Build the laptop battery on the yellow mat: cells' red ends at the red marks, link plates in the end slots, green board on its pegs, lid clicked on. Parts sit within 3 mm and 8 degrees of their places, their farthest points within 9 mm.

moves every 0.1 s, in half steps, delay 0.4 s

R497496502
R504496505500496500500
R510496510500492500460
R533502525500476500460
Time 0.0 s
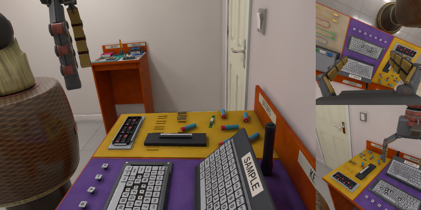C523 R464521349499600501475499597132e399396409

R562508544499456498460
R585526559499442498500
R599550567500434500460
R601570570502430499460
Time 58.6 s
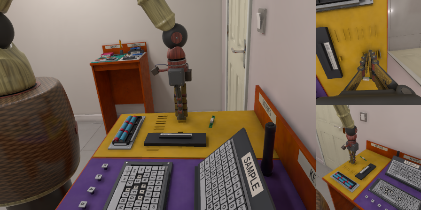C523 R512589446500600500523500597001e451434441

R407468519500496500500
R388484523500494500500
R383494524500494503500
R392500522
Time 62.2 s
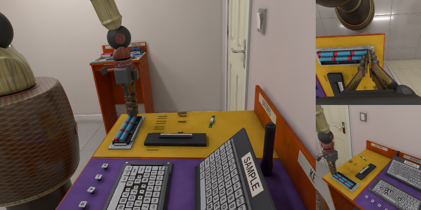C523 R465586456500600500516500599001e429419447

R501490504500500500492
R502496509
R500502507
R498506504
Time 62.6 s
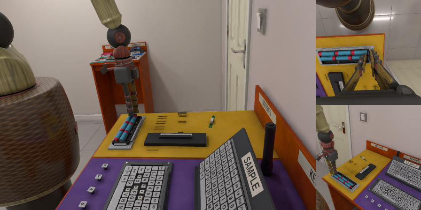C523 R465585456500600500516500599016e427418447

R497508500
R499508498
R499508498
hold
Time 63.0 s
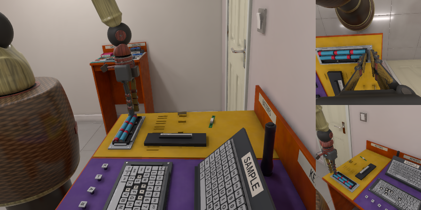C523 R466584458500600499516501599010e427418448

hold
Re524500502
hold
hold
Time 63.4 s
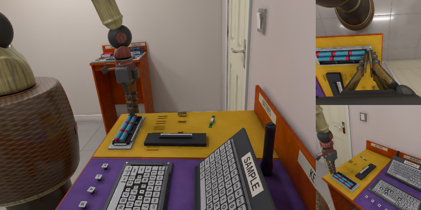C523 R466586458500600499516501599005e429419448

hold
R500494497
R506484498502498499509
R526470498
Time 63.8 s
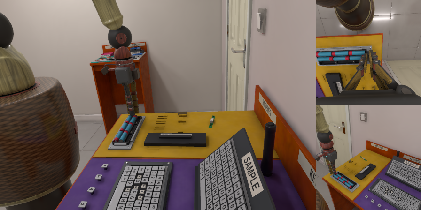C523 R466586458500600499516501599005e430419449

R549462496500496500500
R579470496500494500500
R602484497500492500500
R611494495500492500500
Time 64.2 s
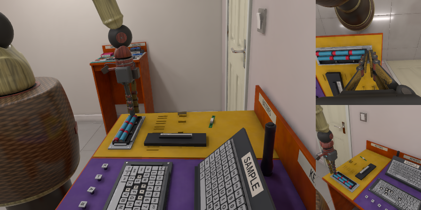C523 R466585458500600500516500599006e429418448

R606496496500492500500
R594496496499494498500
R579496496500494497500
R565498497500494497500
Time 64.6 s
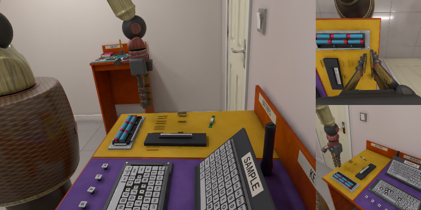C523 R483580458500600500512500599013e433419447

R553500498
R536508498499498498500
R523514498
R512510499
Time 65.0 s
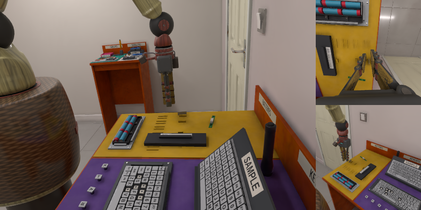C523 R504580457499600500506500600014e443425446

R504504499
hold
hold
hold
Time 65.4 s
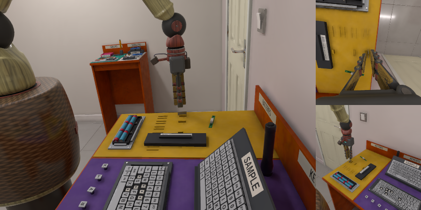C523 R513582457500600500504500600014e449430446

hold
hold
hold
R499500498
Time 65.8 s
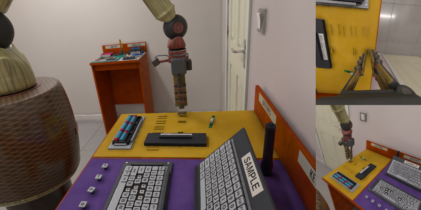C523 R514583457500600500504500600014e450431446

R499506498
R498514497
R499520498
R499522498
R497518500
R496508498
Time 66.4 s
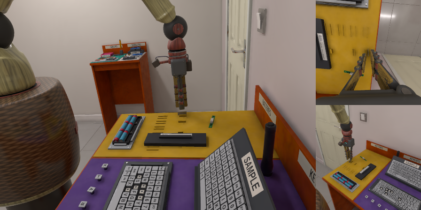C523 R514585457500600500504500600014e450431447

hold
hold
R497498500502500499486
hold
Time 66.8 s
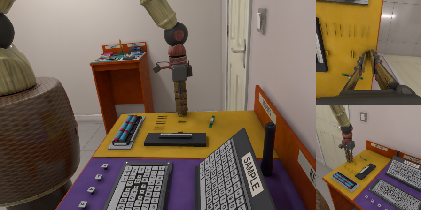C523 R514589457500600500504500600014e452434447

R499498498
hold
hold
hold
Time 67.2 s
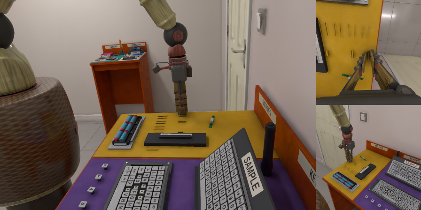C523 R514590457500600500504500600014e452434447

hold
hold
R499488498
R496478498
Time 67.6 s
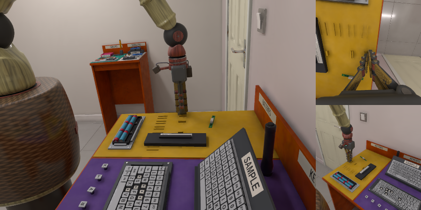C523 R514590457501600500504500600001e452435447

R490460493
R481448484
R456452463501504502500
R430470442500506503500
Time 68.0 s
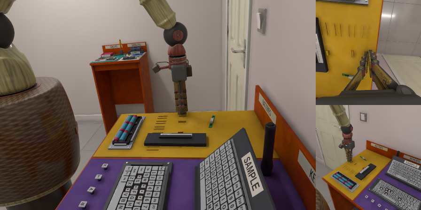C523 R514588457501600500504500600001e452434447

R414486427498506501500
R406494420498504501500
R401498419498504501500
R405498421498506501500
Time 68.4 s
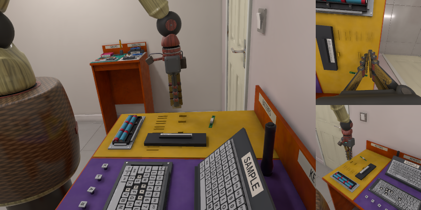C523 R507580451500600501506499600001e445426444

R407500424498506501500
R411500426498506501500
R419498433498506501500
R427498442
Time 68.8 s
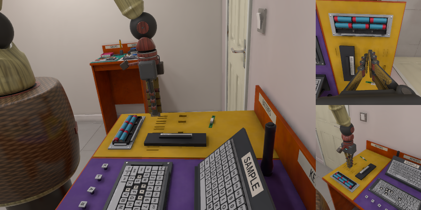C523 R486578434501600501510499600001e435419435

R443500453498502501500
R456504463498502501500
R468510474498502501500
R478514484498502501500
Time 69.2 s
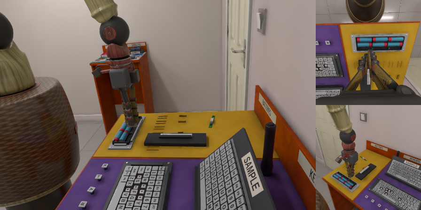C523 R468579419501600501514499599001e426414426

R488512491
R494506495
hold
hold
